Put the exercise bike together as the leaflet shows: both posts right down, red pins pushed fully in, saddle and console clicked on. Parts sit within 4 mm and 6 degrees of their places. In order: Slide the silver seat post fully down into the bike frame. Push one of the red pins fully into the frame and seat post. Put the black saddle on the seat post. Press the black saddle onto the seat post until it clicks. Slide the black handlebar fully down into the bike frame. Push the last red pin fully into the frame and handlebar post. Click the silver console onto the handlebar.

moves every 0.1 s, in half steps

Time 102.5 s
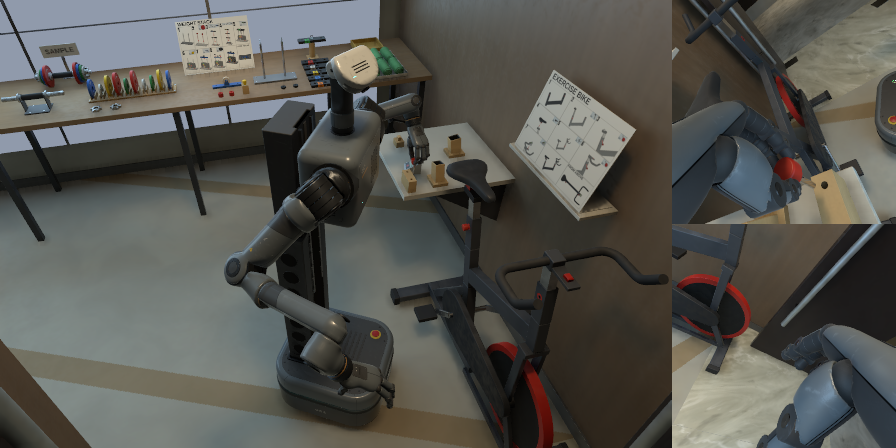C541 R513781406500600500600500496096t517487622i529606623m506607625r482607621e433738473 L577780661499600501462499593019t517468623i525432625m506433625r486438621e493731647

L541508388504536500500e517504507
L541510384504538498500
L536512384504536495500
L535514382505532493500
L533514383505530493500
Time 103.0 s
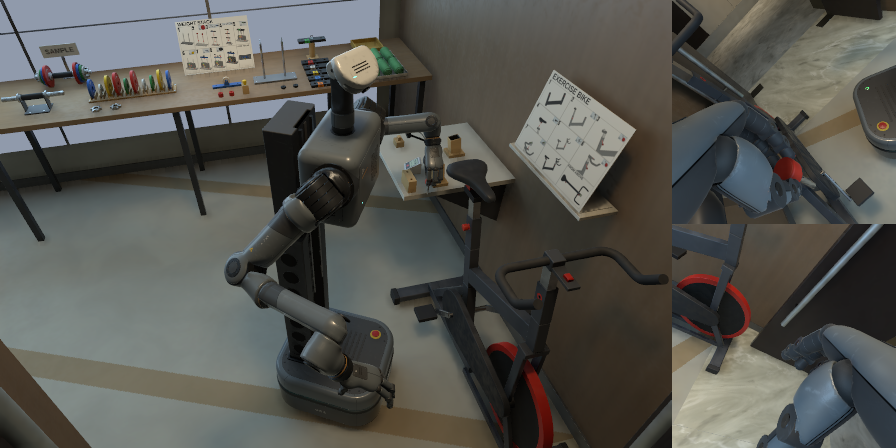C541 R513781406500600500600500496096t517487622i529606623m506607625r482607621e433739473 L588784629504600506495494600019t517468623i525432625m506433625r486438621e499734648

L534514385505528493500
L533514383506526490500
L531514382507524487500
L530514380508522485500
L530512380507522483500e554528483
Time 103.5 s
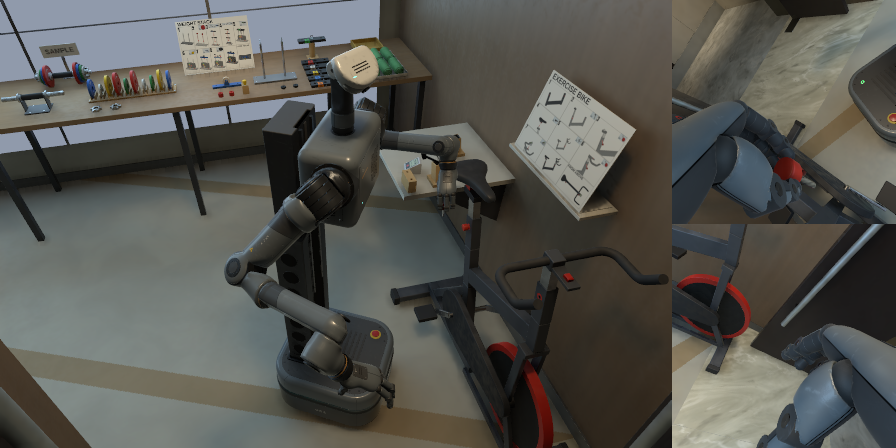C541 R513781406500600500600500496096t517487622i529606623m506607625r482607621e433739473 L597788597516598512517485597019t517468623i525432625m506433625r486438621e513739647

L528512381506520481500e555532476
L526512382507516478500e558532472
L528512381508516476500e558534465
L526510382507514474500e557534454
R500500500 L527510380507512474500e554536444
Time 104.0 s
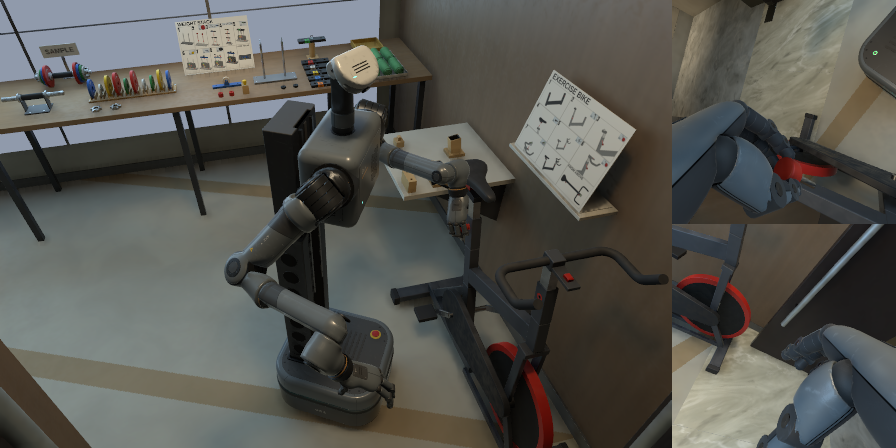C541 R513781406500600500600500496096t517487622i529606623m506607625r482607621e433739473 L605791564539591515528473592019t517468623i525432625m506433625r486438621e530748638

L524510379506510472500e551536437
L524512379506510468500e545534431
L524512379506508465500e539534423
L525510380507506462500e534530419
L525510380506504461500t503482494i499514496m500508497e528524415
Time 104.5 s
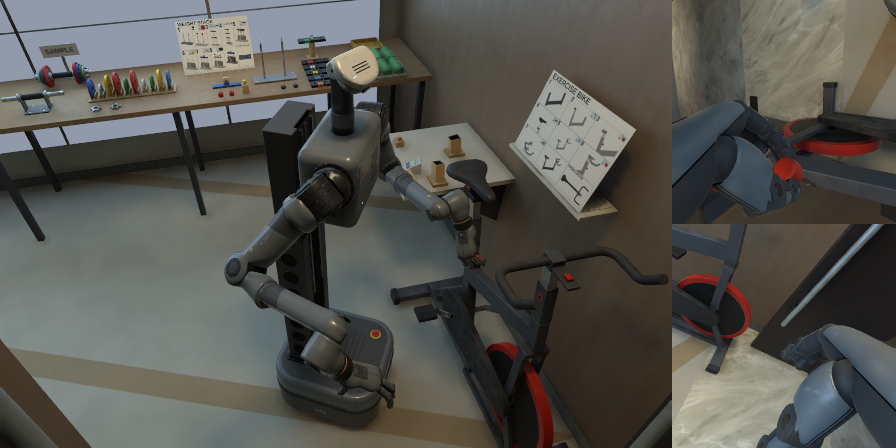C541 R513781406500600500600500496096t517487622i529606623m506607625r482607621e433739473 L613793531566573517524458588019t517468623i525432625m506433625r486438621e543757618

L526510382505504459500e521518412
L528510386505502454500
L526508391504500452500
L527508400504500452500
L527508409504500452500e540490429
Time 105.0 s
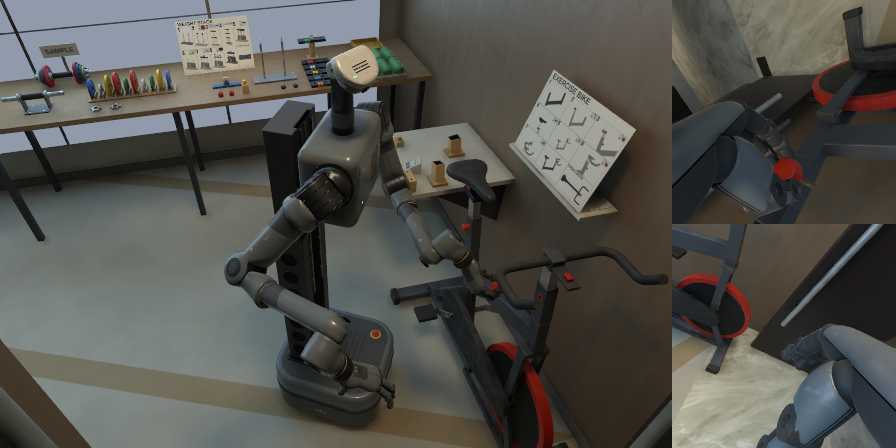C541 R513781406500600500600500496096t517487622i529606623m506607625r482607621e433738473 L621794501591537520503447585019t518468623i525432625m506433625r486438621e548760594

L528508424504500455500e544482438
L530508441503500458500e532482440
L529508460501500463500
L525506475502500470500
L524504490502500478500
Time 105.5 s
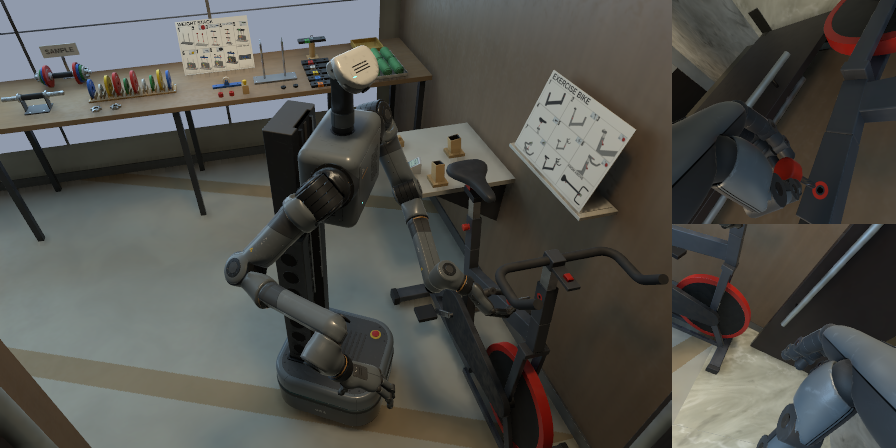C541 R513781406500600500600500496096t517487622i529606623m506607625r482607621e433738473 L628794488598503520484447583019t518468623i525432625m506433625r486438621e557756579

L520504496500500487500
hold
L504500503502500499500
L501500502
hold
hold
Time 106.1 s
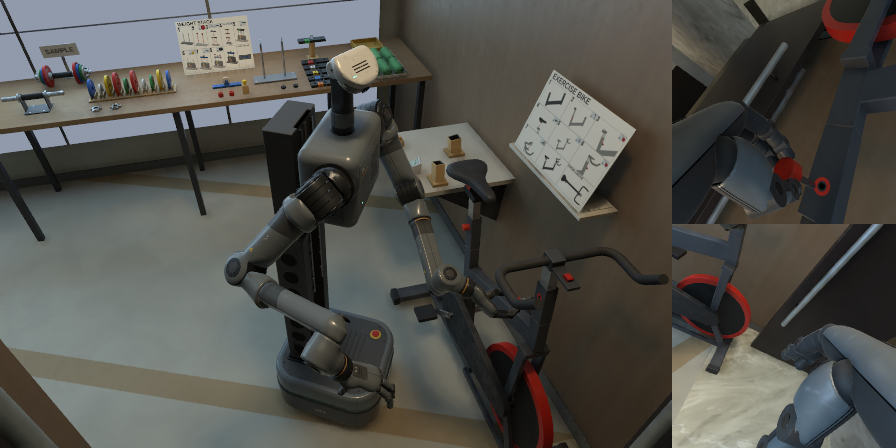C541 R513781406500600500600500496096t517487622i529606623m506607625r482607621e433738473 L630794488598499520482447583019t518468623i525432625m506433625r486438621e558755577

L504502500
L508502503500498500500
L510502502499496498500t501482494
L510502502
L510504502500498500500
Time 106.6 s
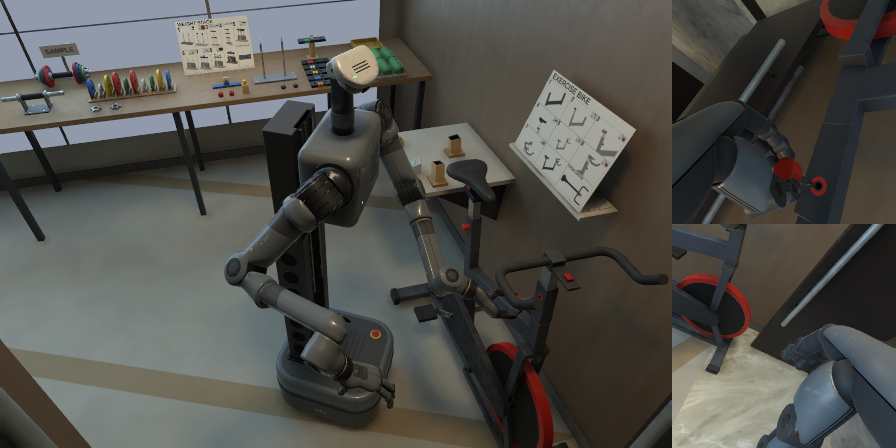C541 R513781406500600500600500496096t517487622i529606623m506607625r482607621e433738473 L632795488597498522480447583019t517468623i525432625m506433625r486438621e559754576

L512504501500498500500
L512502501500498500500
L510502502500498500500
L510500502
L511500499
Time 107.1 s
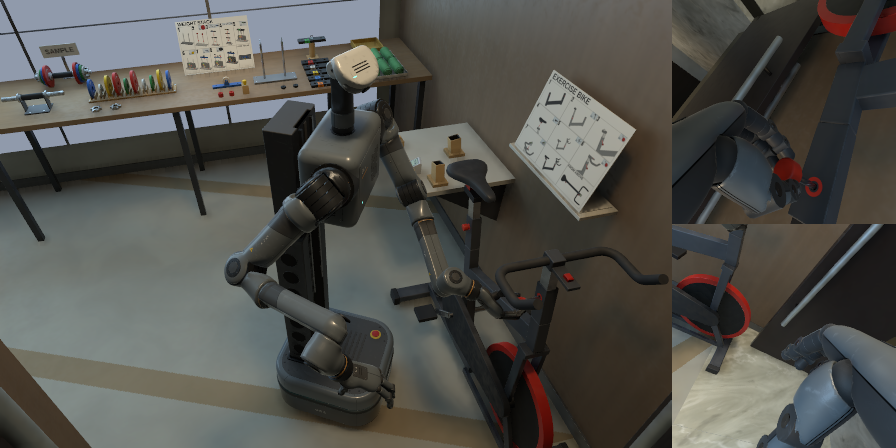C541 R513781406500600500600500496096t517487622i529606623m506607625r482607621e433738473 L635796488597498524479447582019t517468623i525432625m506433625r486438621e560753574

L511500499
L512500501
L511500503
L510500506
L510500506
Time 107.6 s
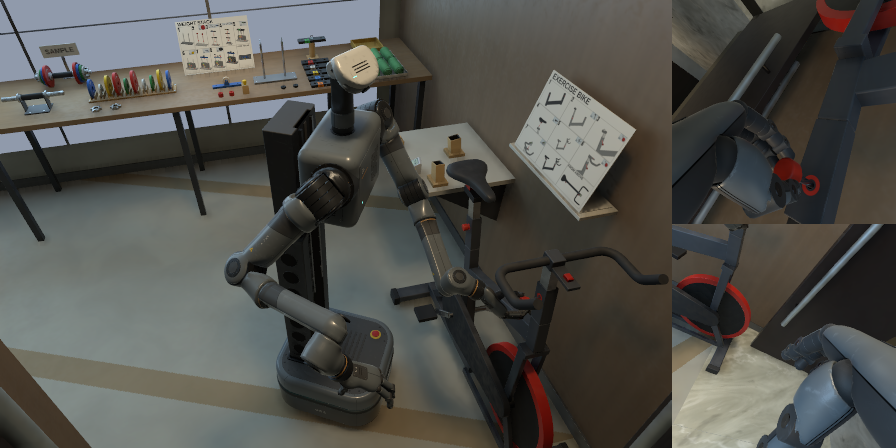C541 R513781406500600500600500496096t517487622i529606623m506607625r482607621e433738473 L638796489597498524479447582019t517468623i525432625m506433625r486438621e561752574

L512500505
L511500503
L510500502
L510500502
L511500503
